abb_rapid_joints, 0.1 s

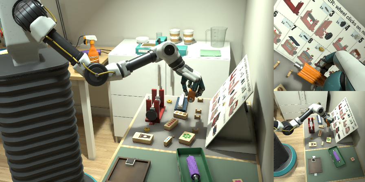R joints 34 19 72 -4 -75 33, 588 -446 157, 1 0 -100, 77 -64 1, 26, tips 15 28 124, 24 69 125, 6 69 125, -10 43 56, -22 42 51. Torso joints 424. Base. Camera -117 -1439 728, 37 83 -42, 90 -43 -4
MoveAbsJ [34.3,19.1,71.7,-4.0,-75.0,33.5], vmax, fine, tool0;
g_MoveTo 26.2;
Set_thumb [15.3,27.6,124.2];
Set_index [23.9,68.8,125.1];
Set_middle [6.5,68.9,125.0];
Set_ring [-10.1,43.0,55.8];
Set_little [-22.0,41.8,50.7];
Set_torso [423.9];
Set_base [0.0,0.0,0.0];

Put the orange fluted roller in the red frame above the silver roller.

MoveAbsJ [28.5,15.4,85.3,-7.4,-83.5,35.1], vmax, fine, tool0;
g_MoveTo 11.3;
Set_thumb [17.2,47.7,118.1];
Set_index [22.7,58.8,122.3];
Set_middle [6.0,58.8,121.7];
Set_ring [-10.4,42.5,56.0];
Set_little [-21.6,41.9,50.6];
Set_base [-0.1,-0.1,0.0];
